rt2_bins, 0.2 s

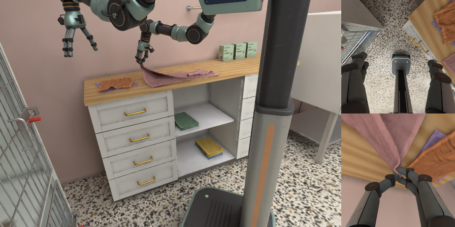R 663 -385 996, 38 -10 -92, 24 97 0, 0, tips 0 -4 146, 12 7 147, -12 5 146. L 640 92 1149, 0 0 -100, 0 -100 0, 126, tips 0 75 145, 12 -74 147, -12 -74 147. Camera -54 730 1249, 39 -81 -44, -91 -40 -7

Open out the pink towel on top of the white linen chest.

0 137 115 117 114 123 153 255 128 128 128 128 128 128 128 128 128 128 128 128 128 128 128 0 128 128 128 128 128 128 128 128 128
